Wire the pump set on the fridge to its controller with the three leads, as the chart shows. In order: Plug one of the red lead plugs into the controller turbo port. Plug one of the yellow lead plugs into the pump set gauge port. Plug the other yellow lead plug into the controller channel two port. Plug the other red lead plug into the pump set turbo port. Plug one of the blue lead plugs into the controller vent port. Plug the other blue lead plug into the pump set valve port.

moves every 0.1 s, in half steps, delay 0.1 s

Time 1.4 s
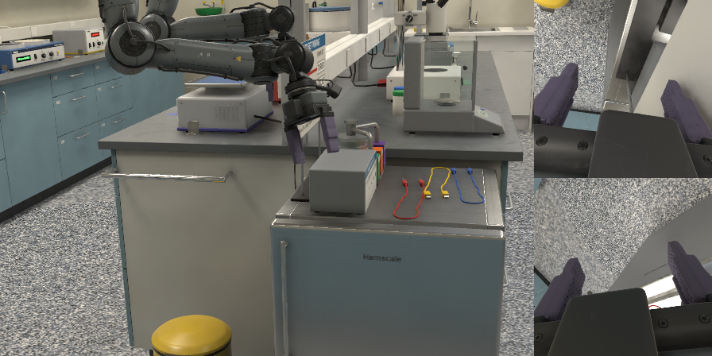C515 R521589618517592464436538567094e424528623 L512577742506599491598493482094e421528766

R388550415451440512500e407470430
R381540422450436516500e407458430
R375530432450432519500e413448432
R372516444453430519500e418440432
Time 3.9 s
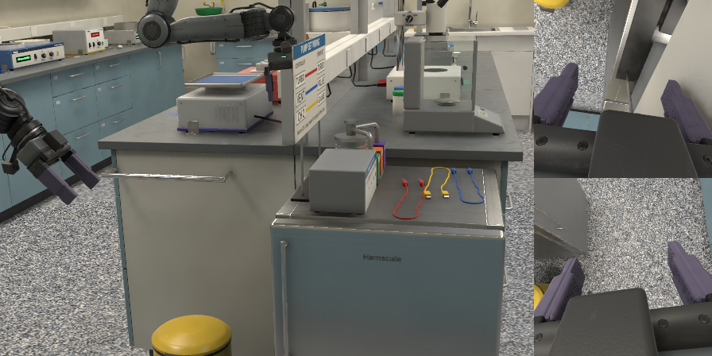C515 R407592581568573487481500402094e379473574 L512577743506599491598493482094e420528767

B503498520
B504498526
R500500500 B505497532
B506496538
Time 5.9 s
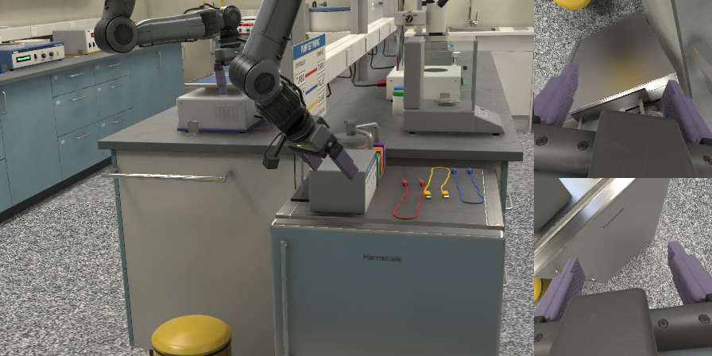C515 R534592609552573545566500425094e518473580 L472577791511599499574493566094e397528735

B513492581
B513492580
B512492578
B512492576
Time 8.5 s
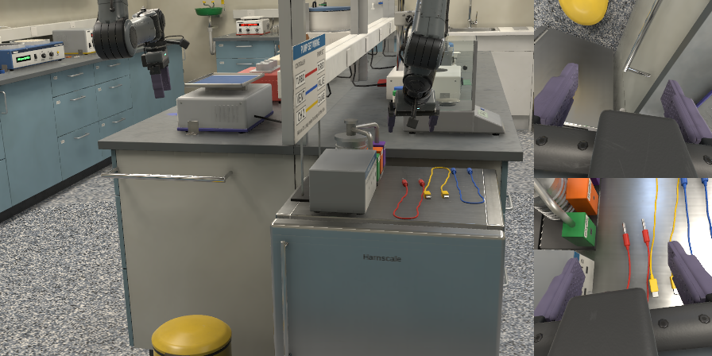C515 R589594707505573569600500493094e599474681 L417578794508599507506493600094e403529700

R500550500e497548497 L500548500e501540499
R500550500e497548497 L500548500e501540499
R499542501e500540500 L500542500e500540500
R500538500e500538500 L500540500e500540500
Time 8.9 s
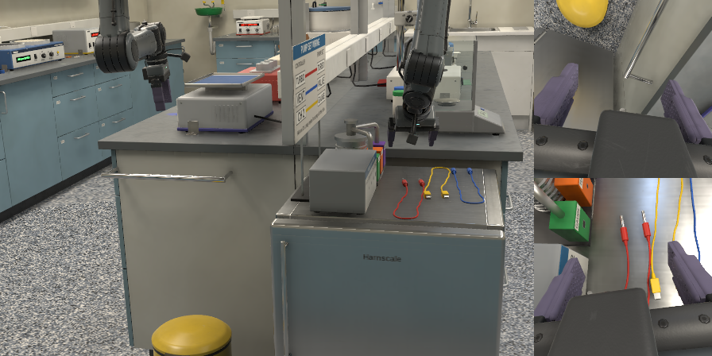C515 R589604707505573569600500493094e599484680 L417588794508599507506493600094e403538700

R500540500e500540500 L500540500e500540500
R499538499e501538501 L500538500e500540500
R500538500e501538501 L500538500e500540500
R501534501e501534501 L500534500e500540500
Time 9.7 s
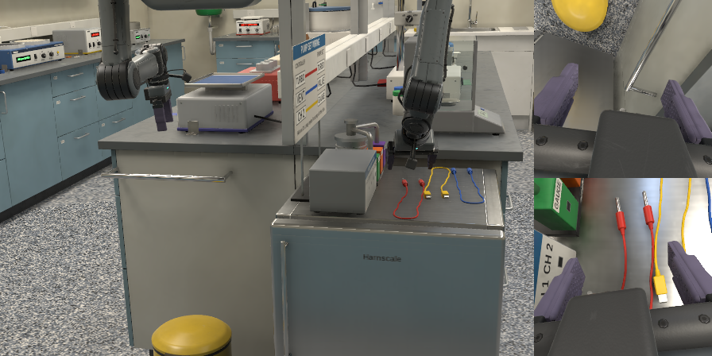C515 R589618707505573569600500492094e600499681 L417603793508599507506493600094e403554700

hold
hold
R502504507500500500460
R502508513500500500460
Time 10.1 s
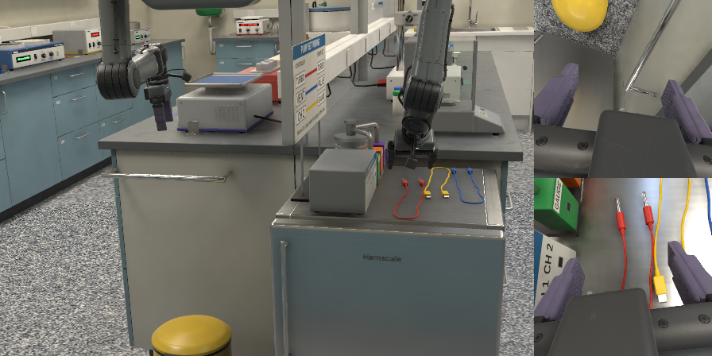C515 R589618707505573569600500492094e599498681 L417602794508599507506493600094e403554700

R501512523500500500460
R501518528
R501522534
R503522535500500500460
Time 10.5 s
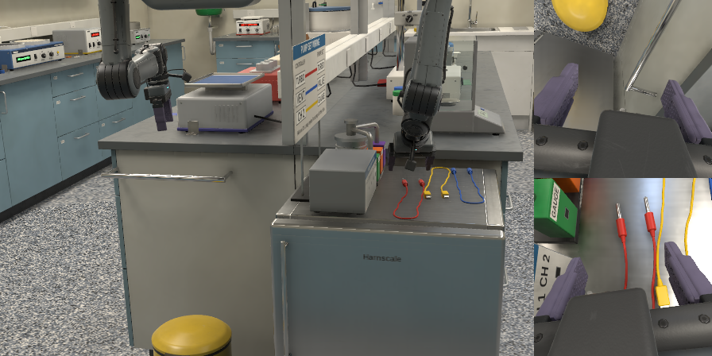C515 R589620711505572569600500493087e599500682 L417602793508599507506493600094e403554700

R501522537500498500466
R501524537
R501526534500500500500
R502530530
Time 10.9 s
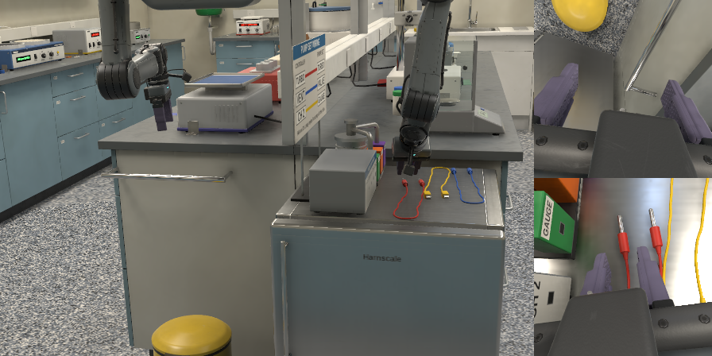C515 R590626720504572569600500494031e598503683 L417602793508599507506493600094e403554700

R501532523
R502530518
R500524514
R500518508
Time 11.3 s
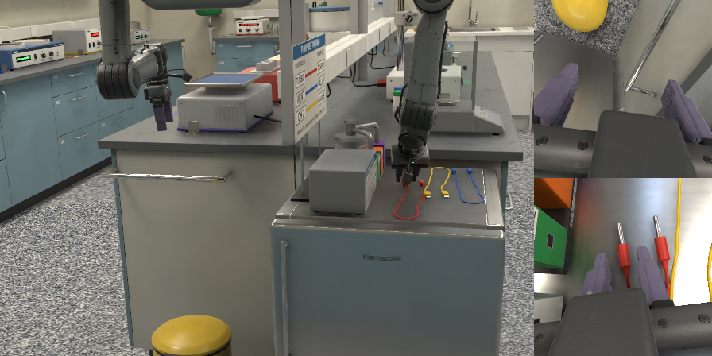C515 R590632726504572569600500493031e596508683 L417602794508599507506493600094e403554700

R500512506
R502506504
hold
hold
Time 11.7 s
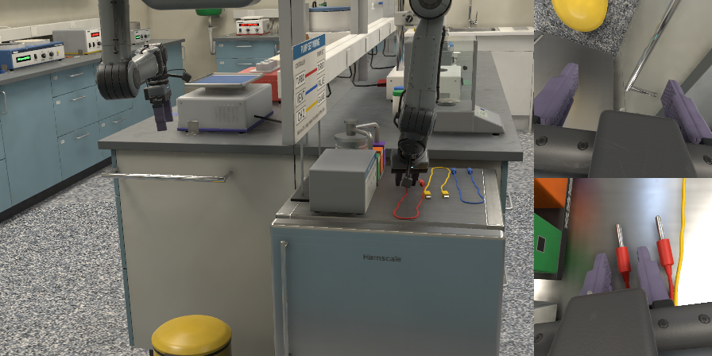C515 R590635727504572569600500493031e595511683 L417603793508599507506493600094e403554700

R499502499500500500468
hold
hold
hold
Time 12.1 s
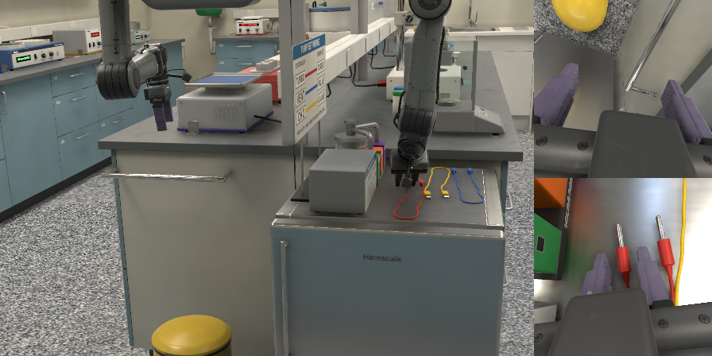C515 R590635727504572569600500493031e595511683 L417603793508599507506493600094e403554700

hold
hold
hold
hold
R500492500
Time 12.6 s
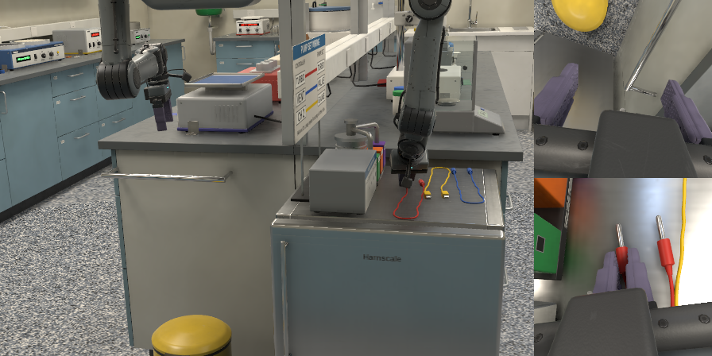C515 R590635727504572569600500493012e595511683 L417603793508599507506493600094e403554700

R500482497500498500500
R501468487500492500500
R499454475500482500500
R494448451501468499500
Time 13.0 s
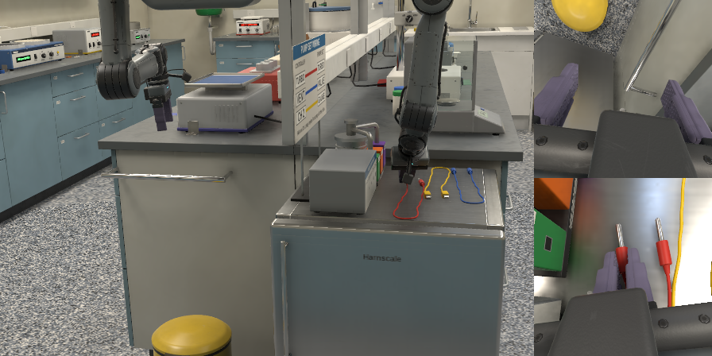C515 R590632726503572569600500496012e597507684 L417602794508599507506493600094e403554700

R487452425500454500500
R481464403500440500500
R478476386500432500500
R473486376500430500500
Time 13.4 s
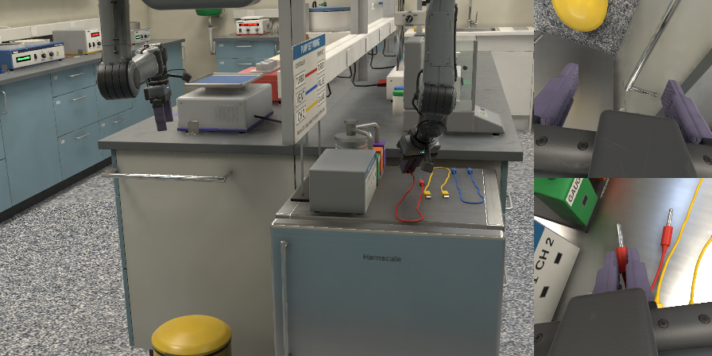C515 R588621711480573566596499529012e600498684 L417603793508599507506493600094e403554700

R471490372500428500500
R472492375499428501500
R473494382499430501500
R471502405500436500500
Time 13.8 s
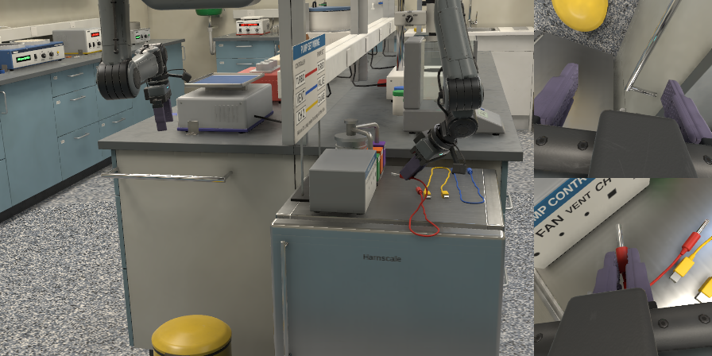C515 R582619683449573546566500575012e599499681 L417603793508599507506493600094e403554700

R468510432500446500500
R468516464499462499500
R470516488499474499500e508502527
R479512499497486500500
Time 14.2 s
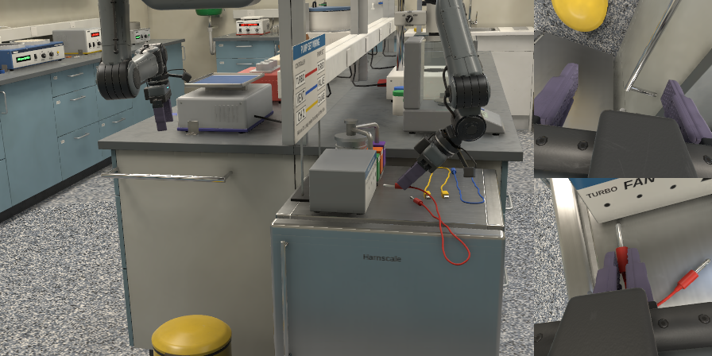C515 R575620667435573522532499595012e600499684 L417603793508599507506493600094e403554700

R486506503
R494502500500500500500
hold
R499502501500500500500
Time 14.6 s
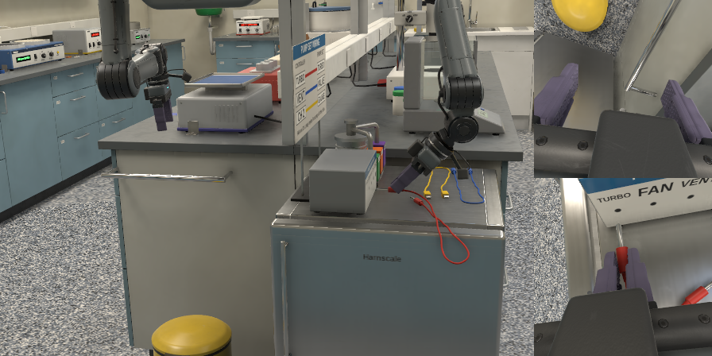C515 R572622666434573518525500597012e601500686 L417603793508599507506493600094e403553700

hold
R500500500
R500500500
R493506502
R486510503500502500500
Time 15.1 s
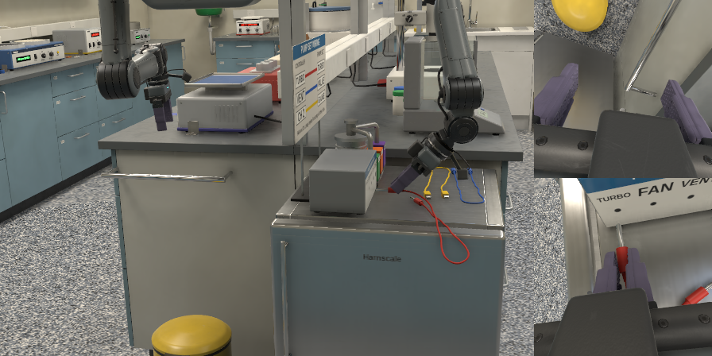C515 R572622667434573518525500597012e601500686 L417603793508599507506493600094e403553700

R480510506
R479508505
R482504505
R480500506
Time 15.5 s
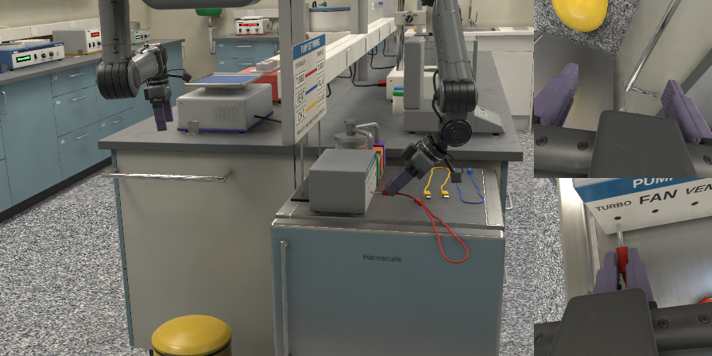C515 R568624668434573518526500596012e600501686 L417603793508599507506493600094e403553700

R478500506500500503500
R475500507
R473502508
R471502508502500504500
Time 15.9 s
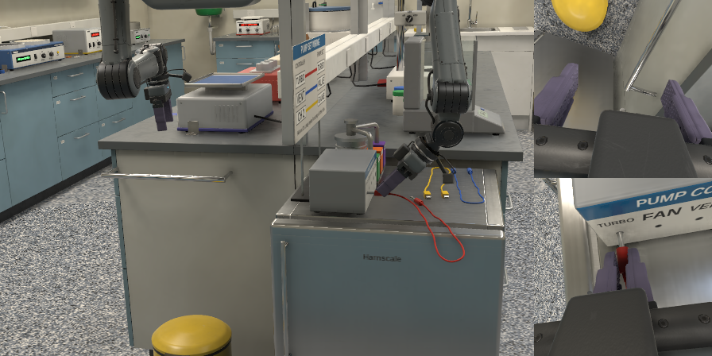C515 R564624669433572518526500596012e600501687 L417603793508599507506493600094e403553700

R464504510
R464502510
R458504510502502507500
R457506511
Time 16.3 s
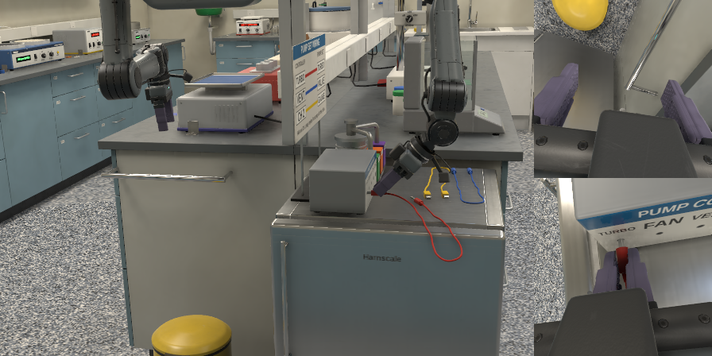C515 R562624669434573518526500597012e601501688 L418603793508599507506493600094e403553700

R461506510
hold
hold
hold
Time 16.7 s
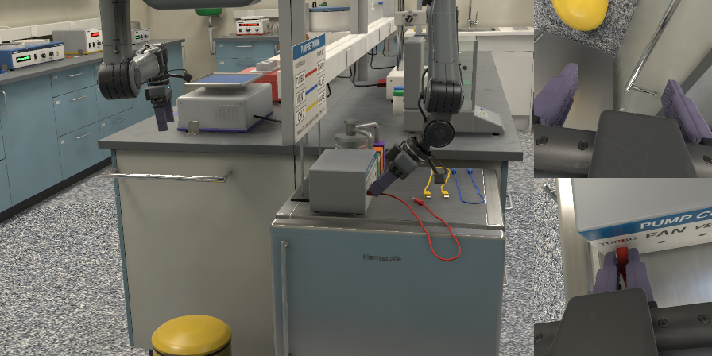C515 R559624670433572519527500596012e600501687 L417603793508599507506493600094e403553700

R492502503500500503500
R504498498500500500500
R507498498
R508498497
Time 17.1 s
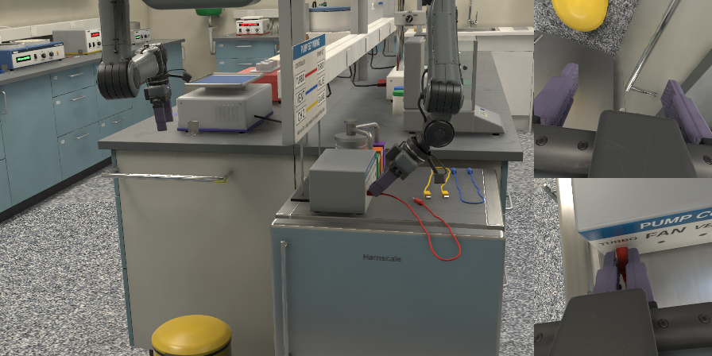C515 R559624670434572519527500596012e600501687 L416603794508599507506493600094e403553700

hold
hold
R507498498499500499516
R504498498
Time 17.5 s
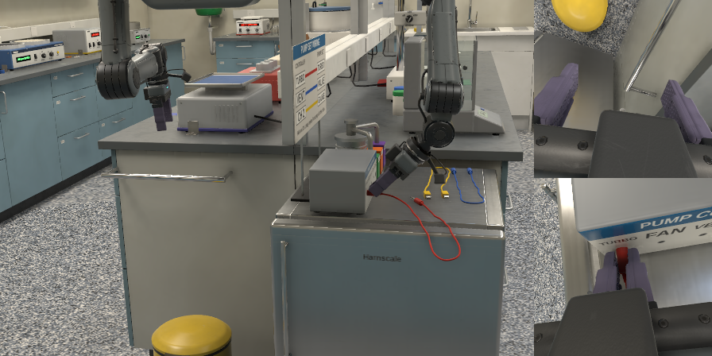C515 R559624670433572519527500596012e600501687 L416602794508599507506493600094e403553700

hold
R503500500
R500500500501500501500
hold
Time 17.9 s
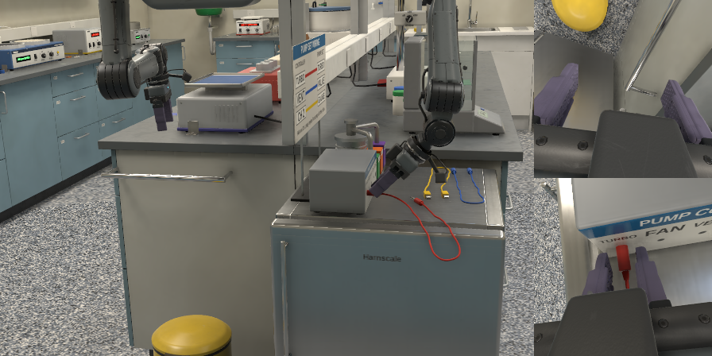C515 R560624670434572519527500596028e601501687 L417603793508599507506493600094e403553700

R501492499
R506482500
R513472501500496500500
R519464504500490500504
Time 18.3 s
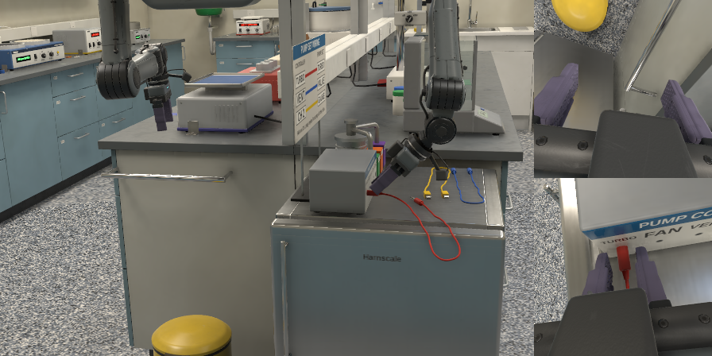C515 R560622670433572519527500596028e601499687 L417603793508599507506493600094e403553700

R526466513500478500500
R532472524500464500500
R537482534500450500500
R541492541500440500500
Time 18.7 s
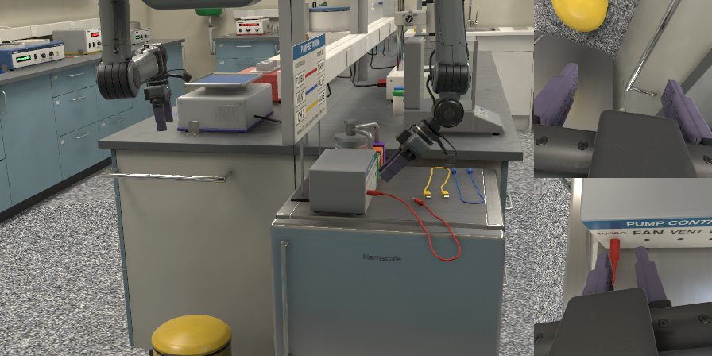C515 R566615673431572504506500600029e605489692 L417603793508599507506493600094e403553700

R544498547499436501500
R546498548499432501500
R548504551499430499500
R550510552499430499500
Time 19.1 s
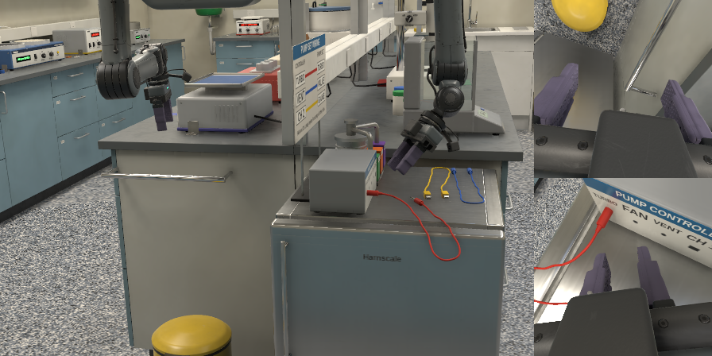C515 R576614683437572472458499591032e606486697 L417603793508599507506493600094e403553700

R553516552499430501500
R554520553499430501500
R553524555497430500500
R554526556499432499500
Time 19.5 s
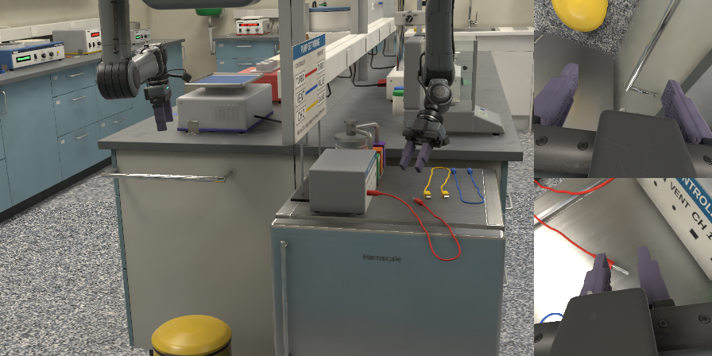C515 R588617695460572444418499558032e604497707 L417603794508599507506493600094e403553700

R550524552500438500500e480540569
R544522544500446500500
R534516534499460499500
R521510522499474499500
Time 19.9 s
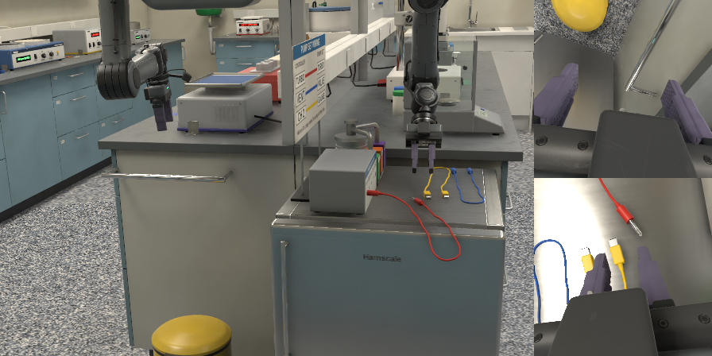C515 R598622705487572432402499518032e600506721 L417603794508599507506493600094e403554700

R510506510
R503502503501496499500
hold
hold
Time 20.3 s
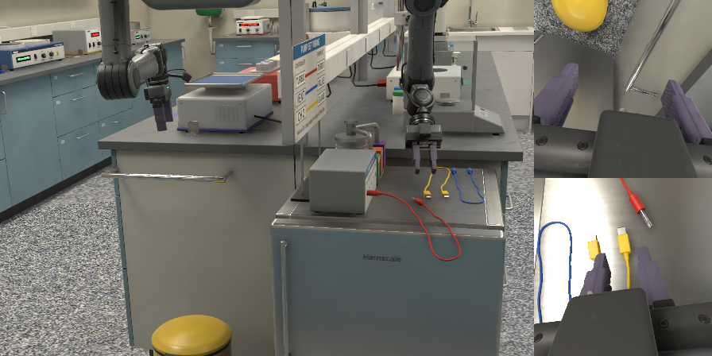C515 R600623707493572431400500510032e598508724 L417603793508599507506493600094e403554700

R498508496
R498516487500498500500
R496526477
R496532472500496500500
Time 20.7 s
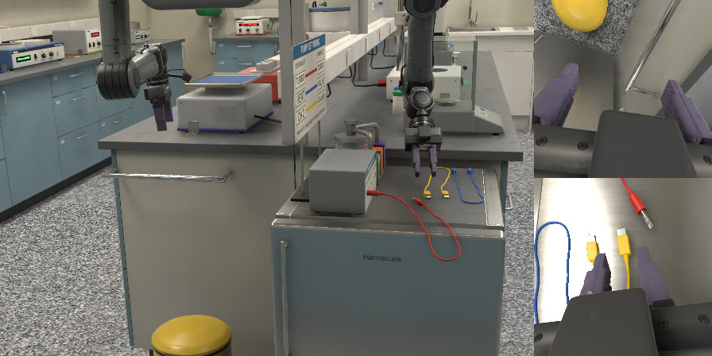C515 R600625706494572431400500509032e598509724 L417603794508599507506493600094e403554700

R498534473500496500500
R499530477
R498524485500498500500
R498518490
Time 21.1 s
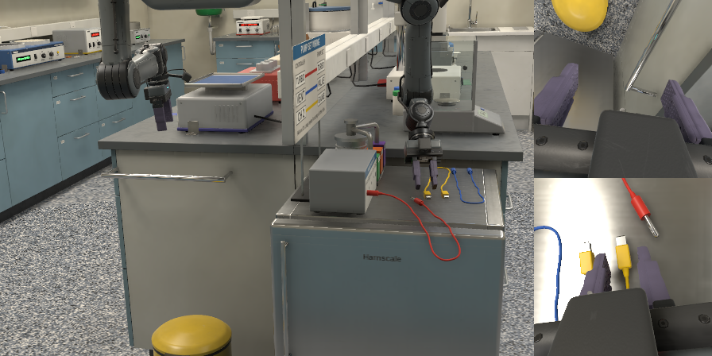C515 R599632700495572430400500507032e596513724 L417603794508599507506493600094e403554700

R498512496
R500506497
R501502499
hold
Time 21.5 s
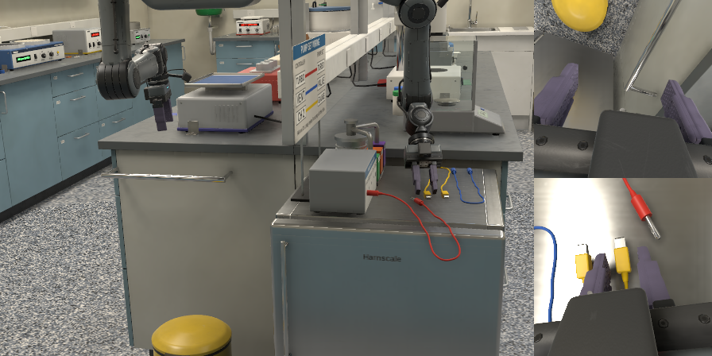C515 R599635699496572430400500506032e594516724 L417603794508599507506493600094e403554700

R500500500500500500468
hold
hold
hold
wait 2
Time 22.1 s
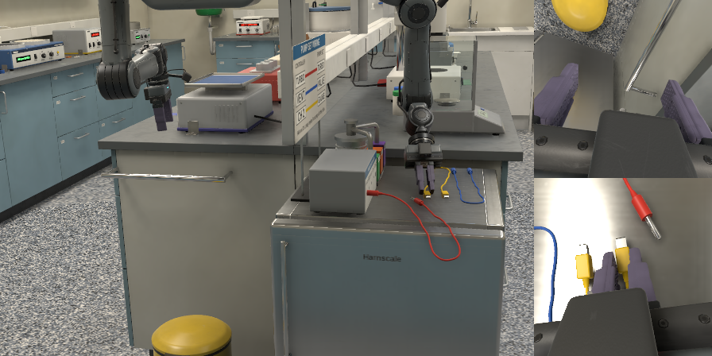C515 R599635699496572430400500506015e594516724 L417603793508599507506493600094e403554700

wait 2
R500494500
R500486500500502500500
R502470504500508500500
R500456508500516500500
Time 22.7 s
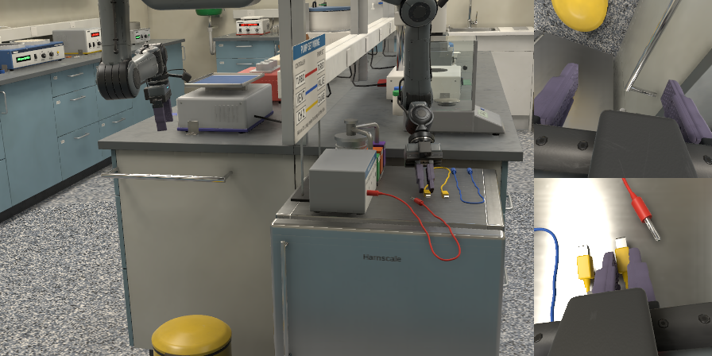C515 R599633699495572431400500507014e595514723 L417603793508599507506493600094e403554700

R498450514500530500500
R496454521500542500500
R493464529499554501500
R487476534499562501500
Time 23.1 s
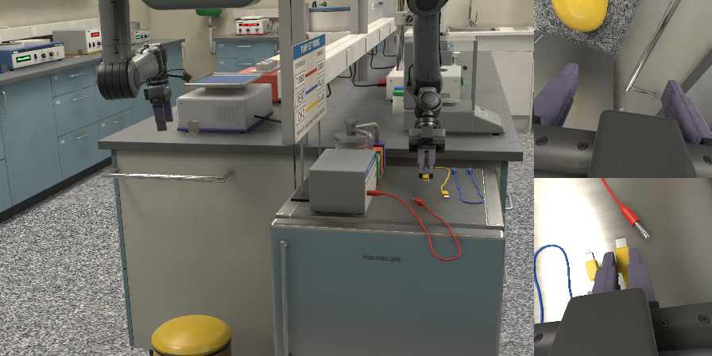C515 R599623702481572433404500528014e600507720 L417603793508599507506493600094e403554700

R486488539500566500500
R487494540500568500500
R487496543500568500500
R487496543500568500500
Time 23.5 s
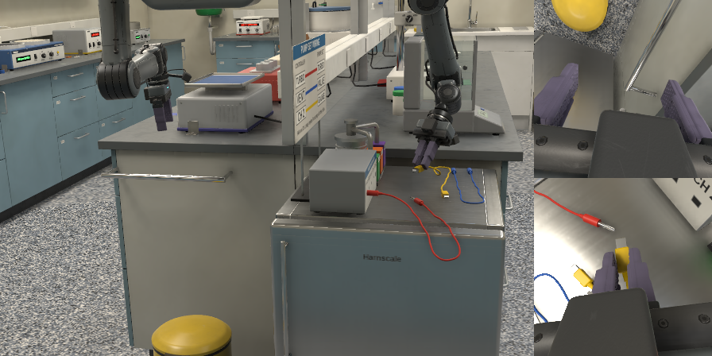C515 R596620710451572450429500571014e600507718 L417603793508599507506493600094e403554700

R490494543501568499500
R492496541503566500500
R492498541501566501500
R489500541500564500500
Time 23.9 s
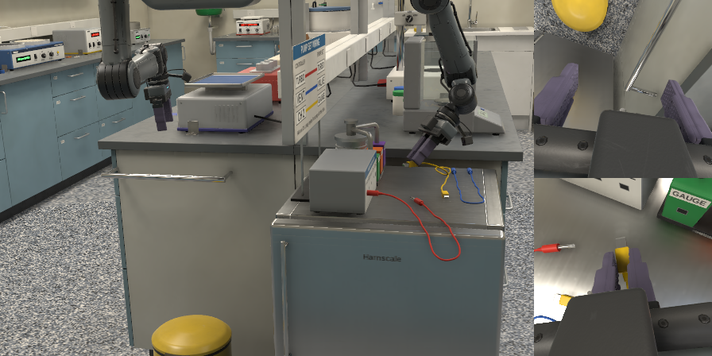C515 R593619720433572481474500596014e601506711 L417603793508599507506493600094e403554700

R484506537501556499500
R478510532501548499500
R474514525501536499500
R477514516501522499500
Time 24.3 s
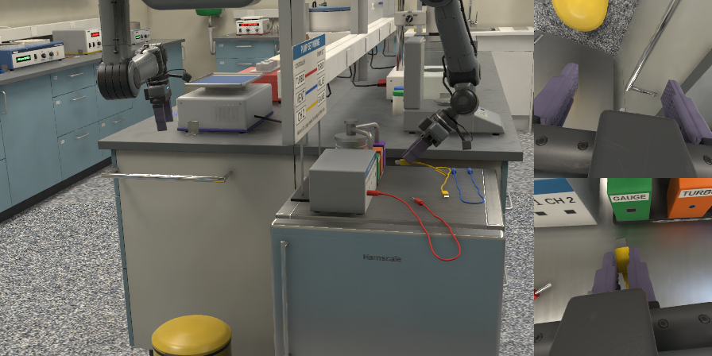C515 R590620728431572511516501599014e603501698 L417603793508599507506493600094e403554700

R482510511503512500500
R487506505
R494504500500500500500
hold
